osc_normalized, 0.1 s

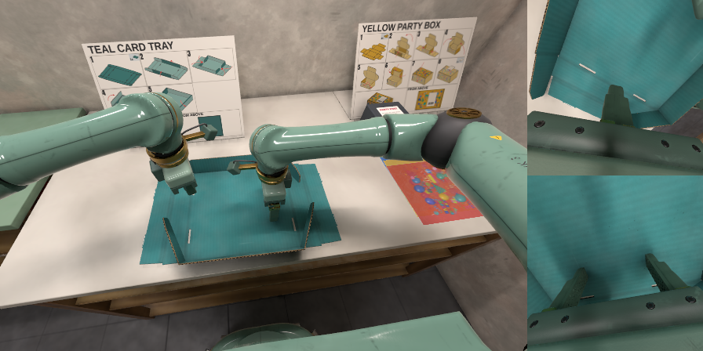R 453 -69 795, 0 -1 -100, 100 -2 0, 89. L 468 124 870, 2 -1 -100, -96 -29 -2, 0. Base. Head -8 53. Camera 169 -10 1291, 60 -8 -80, -14 -99 0

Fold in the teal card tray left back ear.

[0.000, 0.000, 0.000, 0.000, 0.000, 0.000, -0.62, 0.141, 0.023, 0.001, 0.000, -0.047, 0.098, 1.00, 0.000, 0.000, 0.000, 0.000, 0.000]
